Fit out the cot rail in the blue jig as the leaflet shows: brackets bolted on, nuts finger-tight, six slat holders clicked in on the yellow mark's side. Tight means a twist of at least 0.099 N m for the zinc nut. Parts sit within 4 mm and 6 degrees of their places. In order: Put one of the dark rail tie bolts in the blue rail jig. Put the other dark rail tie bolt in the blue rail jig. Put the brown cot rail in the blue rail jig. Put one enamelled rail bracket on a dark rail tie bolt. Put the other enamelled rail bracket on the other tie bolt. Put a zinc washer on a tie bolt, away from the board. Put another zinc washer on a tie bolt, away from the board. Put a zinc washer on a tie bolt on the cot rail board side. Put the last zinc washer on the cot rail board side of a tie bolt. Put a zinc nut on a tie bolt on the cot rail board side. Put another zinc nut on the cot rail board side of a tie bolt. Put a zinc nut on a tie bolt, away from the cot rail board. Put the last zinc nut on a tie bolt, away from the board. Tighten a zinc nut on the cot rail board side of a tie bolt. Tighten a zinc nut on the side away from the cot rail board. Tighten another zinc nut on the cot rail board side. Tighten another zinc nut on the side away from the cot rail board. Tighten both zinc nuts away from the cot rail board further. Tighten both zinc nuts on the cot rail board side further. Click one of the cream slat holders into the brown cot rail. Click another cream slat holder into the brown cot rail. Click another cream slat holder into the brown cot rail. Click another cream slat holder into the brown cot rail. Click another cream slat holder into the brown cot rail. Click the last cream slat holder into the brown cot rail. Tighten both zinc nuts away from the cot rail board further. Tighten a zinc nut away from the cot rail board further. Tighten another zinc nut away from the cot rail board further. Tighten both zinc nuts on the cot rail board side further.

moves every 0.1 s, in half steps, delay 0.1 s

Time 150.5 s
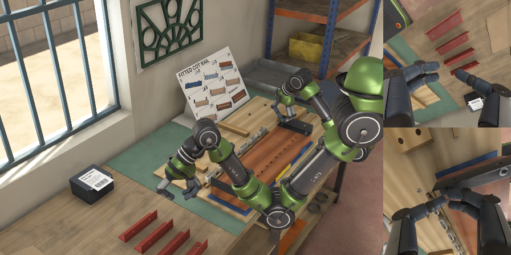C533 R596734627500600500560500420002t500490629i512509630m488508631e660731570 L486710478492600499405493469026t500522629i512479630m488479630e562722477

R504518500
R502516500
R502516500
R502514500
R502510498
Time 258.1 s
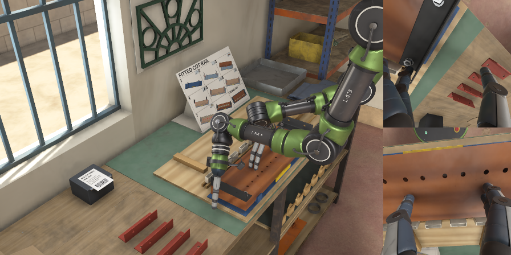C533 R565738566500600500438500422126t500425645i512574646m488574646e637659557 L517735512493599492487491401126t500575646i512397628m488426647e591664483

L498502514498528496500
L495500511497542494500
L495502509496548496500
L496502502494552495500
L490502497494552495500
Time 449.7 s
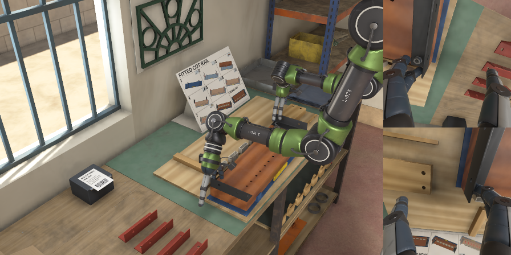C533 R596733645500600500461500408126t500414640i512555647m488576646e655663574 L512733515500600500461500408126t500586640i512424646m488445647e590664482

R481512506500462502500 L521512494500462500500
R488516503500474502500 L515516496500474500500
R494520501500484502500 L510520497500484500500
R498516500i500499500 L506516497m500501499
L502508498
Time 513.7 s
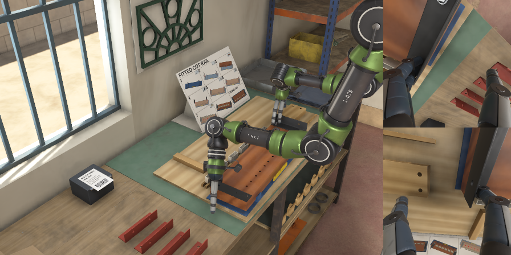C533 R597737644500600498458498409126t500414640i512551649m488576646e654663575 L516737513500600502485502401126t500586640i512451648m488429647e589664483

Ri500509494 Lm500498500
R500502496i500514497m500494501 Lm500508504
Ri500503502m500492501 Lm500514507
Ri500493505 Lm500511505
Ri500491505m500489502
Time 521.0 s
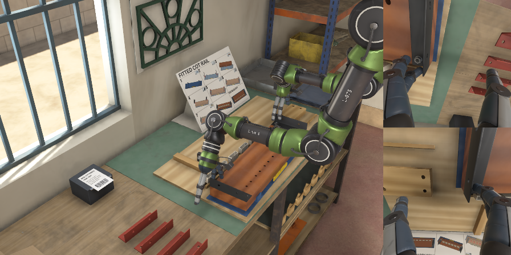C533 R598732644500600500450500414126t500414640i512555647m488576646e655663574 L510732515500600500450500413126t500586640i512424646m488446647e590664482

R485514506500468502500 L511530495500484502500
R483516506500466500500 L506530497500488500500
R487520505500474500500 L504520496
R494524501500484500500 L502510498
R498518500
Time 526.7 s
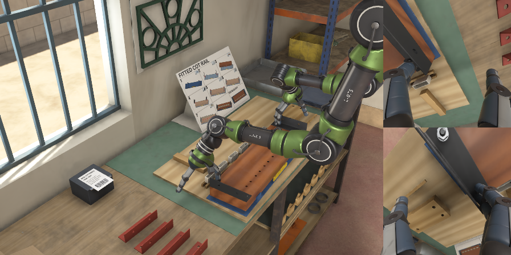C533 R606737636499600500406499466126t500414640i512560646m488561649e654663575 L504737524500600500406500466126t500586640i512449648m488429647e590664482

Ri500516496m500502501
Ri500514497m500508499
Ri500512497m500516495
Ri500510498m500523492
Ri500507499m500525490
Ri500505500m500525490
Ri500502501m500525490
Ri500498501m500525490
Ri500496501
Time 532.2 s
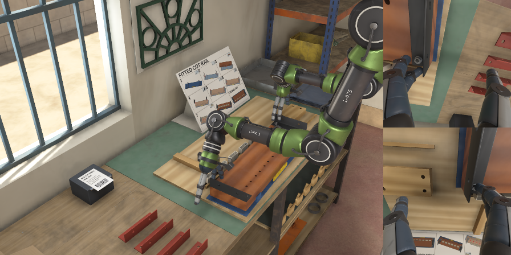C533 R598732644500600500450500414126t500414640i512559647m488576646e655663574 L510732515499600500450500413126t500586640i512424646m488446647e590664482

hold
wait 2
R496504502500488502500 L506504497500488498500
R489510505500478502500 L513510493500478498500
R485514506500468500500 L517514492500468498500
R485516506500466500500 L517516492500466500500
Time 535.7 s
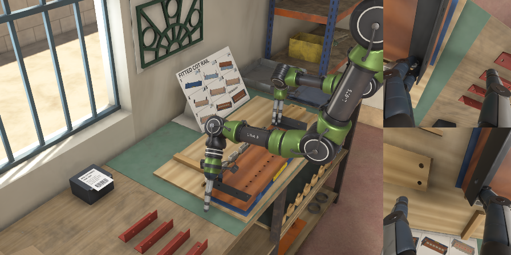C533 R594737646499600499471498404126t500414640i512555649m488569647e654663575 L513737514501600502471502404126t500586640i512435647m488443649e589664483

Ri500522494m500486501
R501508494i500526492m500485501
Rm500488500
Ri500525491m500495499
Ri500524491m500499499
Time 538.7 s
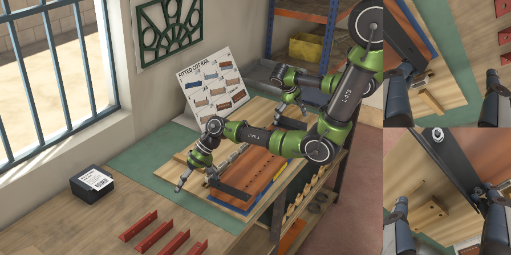C533 R605736635499600499406499466126t500414640i512574647m488553649e654663575 L503737524500600500406500465126t500586640i512444648m488438648e590664482

R492476521502456500500m500505495 L515472478500460500500
R487478529502438500500m500502496 L519472470500440498500i500514501m500501502
R478482532500428500500m500498500 L524480463500428498500i500515500
R473490529500424500500m500496502 L526490463500424498500i500514500
R471494527502428500500m500497503 L526494467498428500500
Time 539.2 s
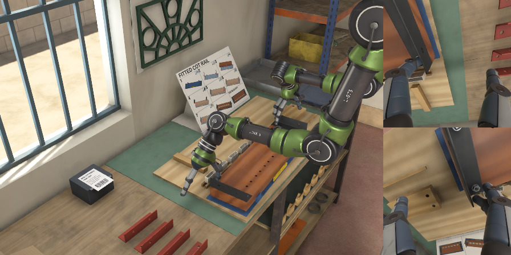C533 R603733640499600499422499438126t500414640i512574647m488556643e655663574 L506733520500600501422501438126t500586640i512451649m488423644e590665482

R476496519502442500500 L523496474498442500500i500512500
hold
R496498502m500499501 L509498489
R500498498502496502500
hold
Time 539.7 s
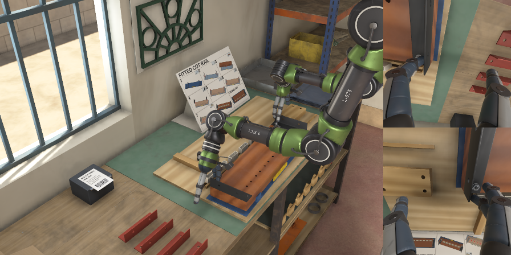C533 R598732644500600499449499414126t500414640i512574647m488553646e655663574 L510732516500600501449500414126t500586640i512452649m488429647e590664482

hold
Li500490500m500506500
Li500491501m500508501
Li500490500m500508500
L500500498500500500500i500489499m500508500
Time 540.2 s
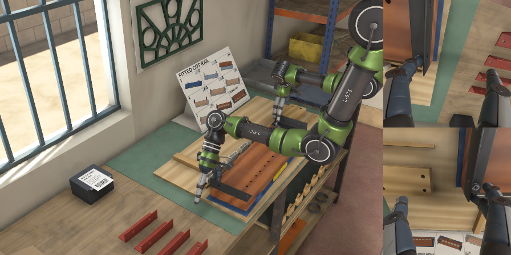C533 R598732644499600500450500413126t500414640i512574647m488553647e655663574 L510732516500600500450500414126t500586640i512447650m488433647e590664482

R502500498 Li500487498m500508500
Li500487497m500508499
Li500488497
L502498498i500491497
L502498498
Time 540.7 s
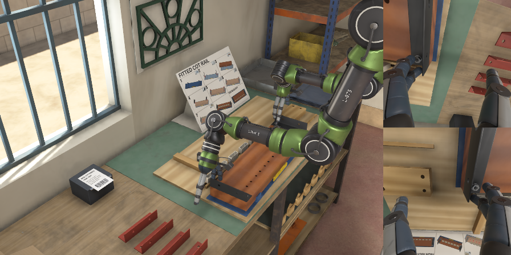C533 R598732644499600500450500414126t500414640i512574647m488553647e655663574 L510732515500600500450500414126t500586640i512430648m488445647e590664482

hold
hold
Ri500498499m500511500
Ri500496500m500508501
Ri500495500m500508501
Ri500493500m500507500
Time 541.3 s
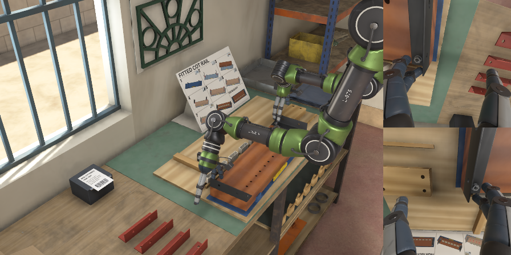C533 R598732644499600500450500414126t500414640i512572647m488560647e655663574 L510732515500600500450500414126t500586640i512425646m488446646e590664482

Ri500492501m500507500
Ri500492500m500508499
Ri500491500m500508499
Ri500492499m500508498
Ri500494500
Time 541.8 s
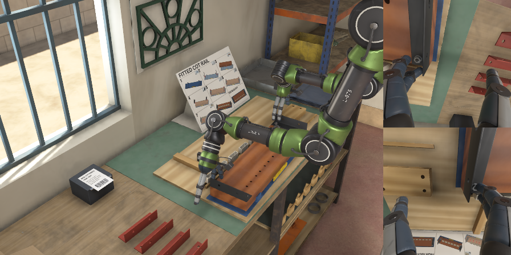C533 R598732644499600500450500414126t500414640i512560647m488570647e655663574 L510732515500600500450500414126t500586640i512425646m488446646e590664482

Ri500497500
hold
Rm500501500
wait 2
R496502502500490500500 L506502497500490500500
R490504503500478500500 L515504496500478500500
R483508506500464498500 L521508492500464500500
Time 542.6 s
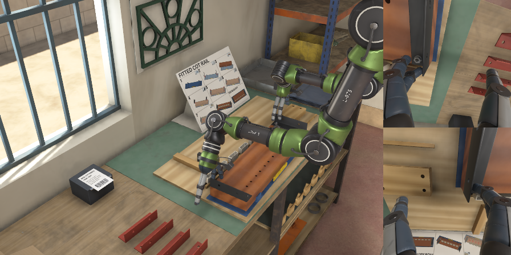C533 R597732644499600500452500412126t500414640i512555647m488576646e655663574 L510732515500600500452500412126t500586640i512425646m488446646e590664482

R479512508500456498500 L527512491500456500500
R479512508500456500500 L527512489500454500500
R481512506500460500500 L523512491500460500500
R488516503500472500500 L517516492500472500500
R494520501 L511520495500484498500m500500501
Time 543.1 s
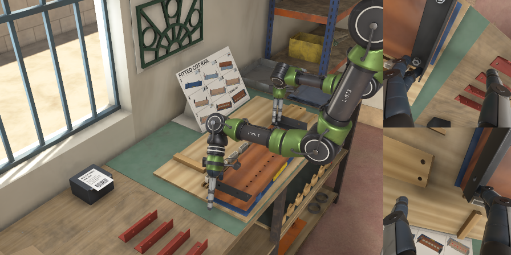C533 R593735646501600499480500402126t500414640i512555647m488576646e655663574 L515735514500600500480500402126t500586640i512425646m488445646e590664483

R498516500 L506518497m500501501
R500508500502498502500i500500499 Lm500502502
Lm500503501
Lm500504501
Ri500499500 Lm500505501
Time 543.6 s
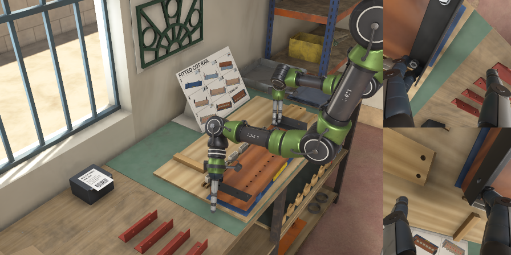C533 R592737646500600499485499401126t500414640i512555646m488576646e654663575 L516737513500600501485501401126t500586640i512425646m488445647e589664483

Ri500498501
Ri500497502 Li500507501m500497502
Ri500496503 Li500509502m500500503
Ri500495504 Li500509502m500502504
Li500510501m500501503
Li500512502m500498502
Ri500495501 Li500513502m500491500
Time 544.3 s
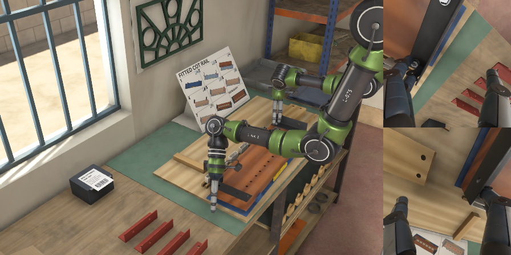C533 R592737646500600499485499401126t500414640i512554648m488576646e654663575 L516737513500600502484502401126t500586640i512431647m488446650e589664483

Ri500495499 Li500515502m500484497
Ri500498497 Li500516501m500477493
Ri500501496 Li500517501m500474492
Ri500501496
Lm500474492
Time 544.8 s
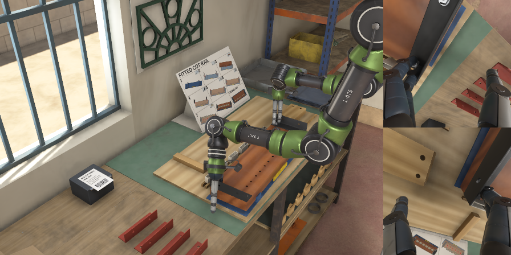C533 R592737646500600499485499401126t500414640i512554646m488576646e654663575 L516737513500600502485502401126t500586640i512436646m488444651e589664483

Ri500500501
Ri500500503
Ri500493505
Ri500505502m500493501
Ri500505502m500492502
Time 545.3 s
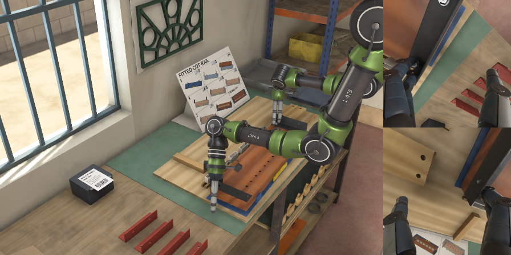C533 R592737646500600500485500401126t500414640i512554646m488576646e654663575 L516737513500600502485502401126t500586640i512436646m488443651e589664482

Ri500510500m500492501
Ri500513499m500491501
Ri500518497m500491501
Ri500522494m500488501
Ri500525492m500485502
Ri500525492m500481503
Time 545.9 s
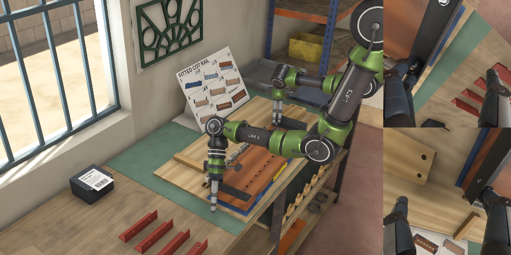C533 R592737646500600499485499401126t500414640i512556648m488569646e654663575 L516737513500600502485502401126t500586640i512436646m488443651e589664483

Ri500525492m500476503
Ri500525492m500475502
Rm500474502
hold
Ri500525492
Rm500475502
hold
R509506493500516498500 L494508503496516500500
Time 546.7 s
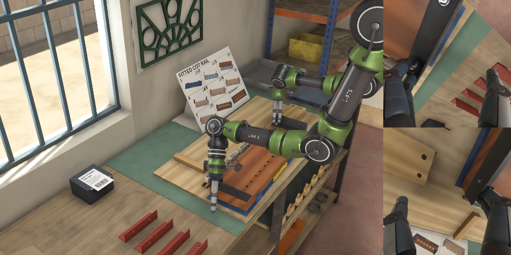C533 R592737646499600499485499401126t500414640i512557647m488562647e654663575 L516737513500600502485502401126t500586640i512436646m488444651e589664483

R523506489500544498500 L479508508496544502500
R536504482502570498500i500525492 L466508514496570502500
R543504477502584498500 L459506522496584502500
R542504470502588496500i500525493 L461506528496588502500
R538504466500590496500i500525493m500479501 L464508530496588502500
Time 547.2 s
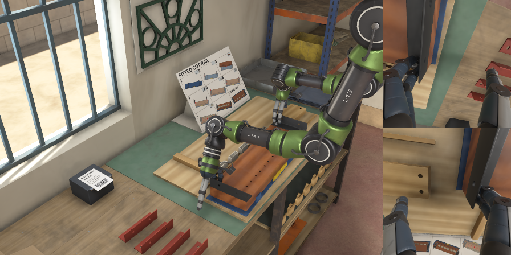C533 R598737644499600499450499414124t500414640i512558646m488553648e654663575 L510737515501600502449502414126t500586640i512435646m488443651e589664482

R532506463502592496500i500520493m500485500 L470508535496590502500
R533506461500590496500i500503501 L471504539498590504500m500499500
R528504465501576494500i500497504 L478500534498576504500i500509501m500506503
R523500474501552494500i500494505 L487496523499552506500
R516498484501530494500i500494504m500486501 L495496511499528506500
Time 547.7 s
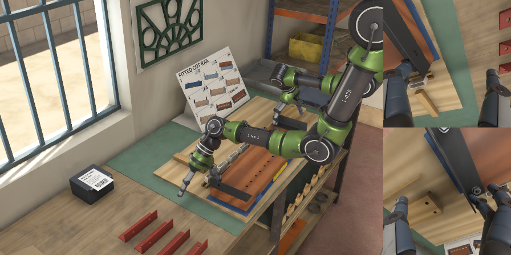C533 R603737637498600500409498458126t500414640i512579642m488549648e654663575 L504737523502600500409502458126t500586640i512446647m488424646e589664482

L498496504i500512500m500502501
R508500497 Li500513500
Li500514500
Rm500485500 Li500514500
Li500514500
R506500501500500498500 L498496498i500515500
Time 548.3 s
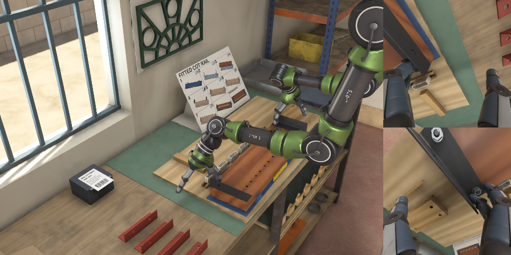C533 R604736635500600500406500466126t500414640i512575645m488550648e653662575 L504737524500600500406501465126t500586640i512447647m488427647e590665482

R506494503500496498500 L499490494500494500500
R503486508500486498500 L501480490500486500500i500515499
R498478518500468500500 L506474481500468502500i500515499
R491474527500450500500 L513472471498450502500
R484478534500434500500 L520478462498434500500
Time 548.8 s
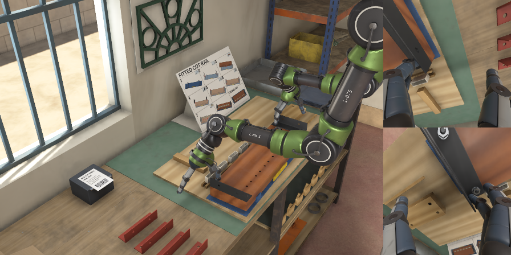C533 R604735637500600499411500454126t500414640i512574645m488549649e654663575 L504735523500600501411500455126t500586640i512449647m488427647e591665482

R478484536502426500500 L525484461498426500500
R474490533502426500500 L528490465500426500500
R475494527502434502500 L527494471498432500500
R484496520502454502500 L520496480498454500500
R493496511
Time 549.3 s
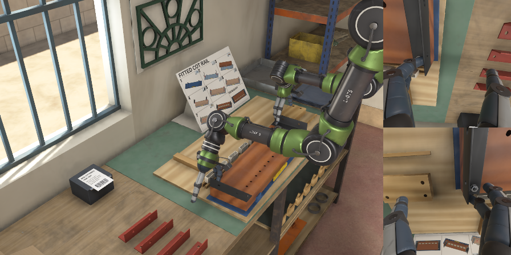C533 R598732643501600499444500417126t500414640i512574645m488545649e654663574 L510732516500600501445500417126t500586640i512452646m488427647e591665482

L505498493
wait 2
L500498496500500500500
Li500487500m500504500
Li500489501
Li500488500m500504500
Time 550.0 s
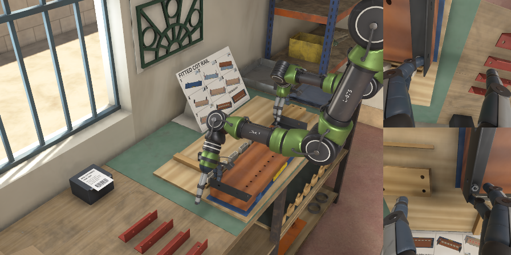C533 R598732644500600500450500413126t500414640i512574645m488545649e655663574 L511732516500600500450500413126t500586640i512451646m488427647e590664482

Li500491500m500506500
Li500493500m500507500
Li500494501m500507500
Li500494500m500508499
Li500494500m500508499
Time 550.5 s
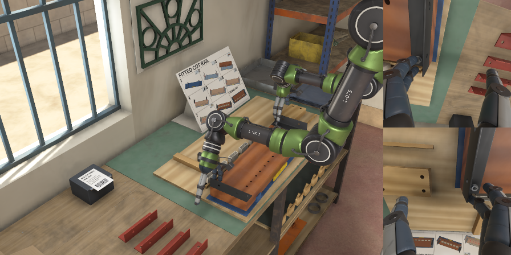C533 R598732643500600500450500413126t500414640i512574645m488545649e655663574 L510732515500600500450500413126t500586640i512435647m488437647e590664482

Li500493499
Li500493499
Li500494499m500501500
hold
hold
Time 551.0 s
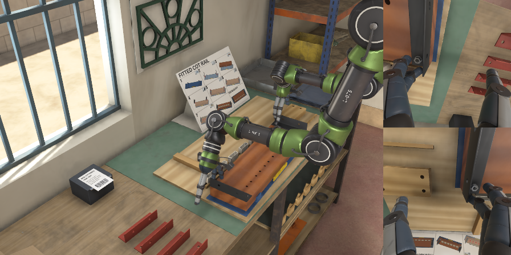C533 R598732643500600500450500413126t500414640i512574645m488545649e655663574 L510732515500600500450500413126t500586640i512424646m488445647e590664482

R495470489500498500500t500512505i500493502m500506498 L509472511500502500500t500488505i500506501m500504500
R485446476498494498500t500522505i500485501 L513448524500508500500t500477505i500514501m500512500
R465448456496478498500i500485501 L514448536498524502500t500479504m500512500
R446474442493460495500t500515501i500488500m500504499 L511470542496542502500t500486501i500511499m500512500
R428500427491440493500t500512500i500488500 L507496545492562503500t500489500i500510499m500512500
R412514420489426491500t500512500i500488500 L504512551492574503500t500488500i500511500m500512500
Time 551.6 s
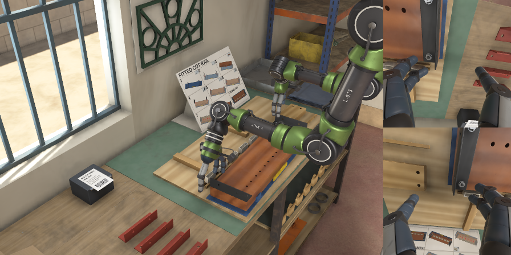C533 R593725638502600498460499408101t500436645i512559647m488550647e655663572 L512725520499600499440499420099t500564646i512438647m488457647e592665482

R405522411485418492500t500512500i500488500 L502520553490582503500t500488500i500512500m500512500
R402526408483414494500t500512500i500488500 L502522555490586503500t500488500i500513500m500512500
R400526406480414496500t500512500i500488500 L504522555490588501500t500488500i500512500m500512500
R400526406478414498500t500512500i500488500 L504520555488588501500t500488500i500512500m500505500
R403524411478416500500t500512500i500488500 L504520557488588501500t500488500i500512500m500505500
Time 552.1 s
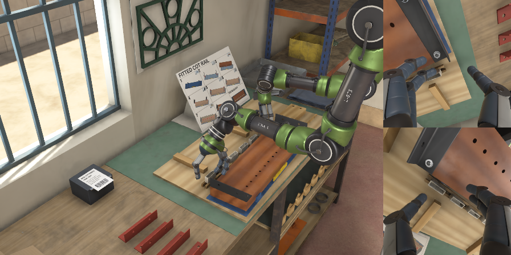C533 R573730619511599491517490402076t500453646i512542647m488551647e648662570 L512729532496600492406493467065t500547646i512455646m488474647e594665483

R407522415478420500500t500512500i500488500 L504522557488588499500t500488500i500512500
R418520424478430501500t500512500i500488500 L504522555486586496500t500488500i500512500
R429516436480440502500t500512500i500489500 L502520551486580496500t500488500i500512500
R445514450484454502500t500507500i500495500 L501516544488570497500t500496499i500503499m500503499
R460508461488466503500t500505500i500496500 L502512538490560497500t500486496i500510498m500511497
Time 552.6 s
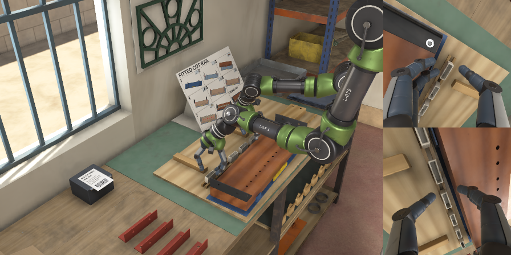C533 R554735602520597485565475428050t500471646i512525647m488551647e635657571 L512734543491599486405495530037t500529646i512472647m488478647e594665484

R478504477492480503500t500504499i500497499m500496500 L503510530492548497500t500497500i500502500m500501500
R491500489496490502500t500514495i500488497m500487500 L503508523494536497500t500486496i500511498m500508498
Rt500502500i500499500m500493500 L503504512496522500500t500502502i500500501m500494502
Rm500488500 Li500500501m500495501
Rm500488500
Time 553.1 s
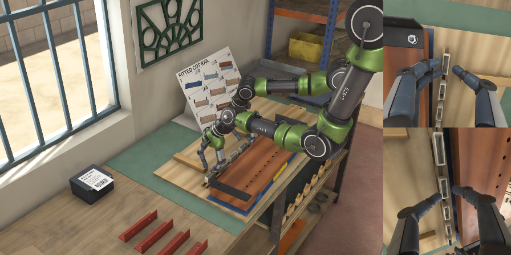C533 R549736597522596483576472441029t500483643i512516645m488543647e630655572 L512736550488598483420500560017t500517643i512481645m488485645e592664486

Rm500488500 L502498500
Rm500488499
Rt500501500m500491500
Rt500513495i500490497m500491498
Rt500499500i500501500m500498500
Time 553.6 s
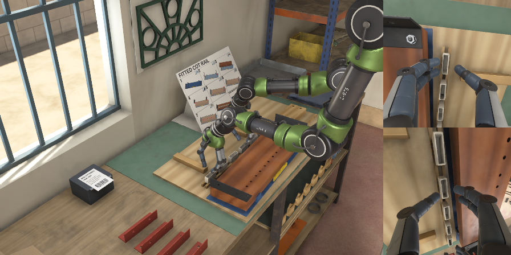C533 R549736597522596483576472441029t500478645i512521646m488528646e630655572 L512736550487598483421500562027t500523646i512478647m488479646e592664486

R504500500t500501500i500499500m500498500
Rt500493503i500505502m500498501
Rt500496501i500503501
hold
hold
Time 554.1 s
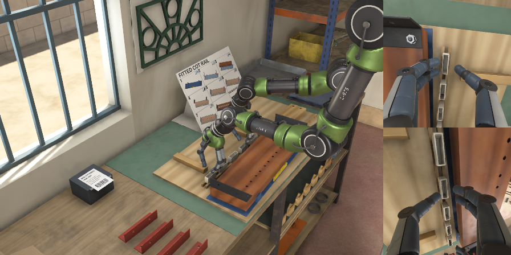C533 R549736597522596483576472441026t500479645i512520647m488523647e630655572 L512736550487598483421500562027t500523646i512478647m488479646e592664486

R504520496m500499500 L506520499
R505540494 L508542497502502500500
R505554494502498500500 L508554497
R504550496 L504550498
R502532498 L502534500
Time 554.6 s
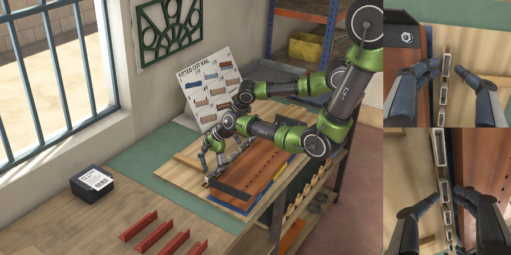C533 R550742596522596483576472441027t500477645i512521647m488522647e629654572 L513742550487598484422500562027t500523646i512478647m488479646e591664487

R504516498500500502500
hold
Ri500502500m500501500
L504498496500500500500
Ri500504500 Lm500498501
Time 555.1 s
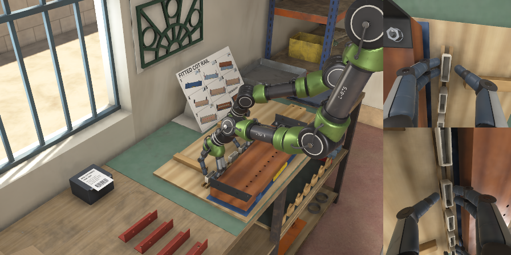C533 R549745597522596483576472442025t500477645i512519646m488520646e626652573 L513746550487598484422500562026t500523646i512478647m488480646e590664488

Ri500505501m500503501 Lm500497501
Rt500505500i500498501m500497500 Lt500495500i500505500m500504501
hold
Ri500497501m500496500 Lt500495500i500505500m500505500
Rt500505500i500497501m500496501 L502498500t500495500i500505500m500506500
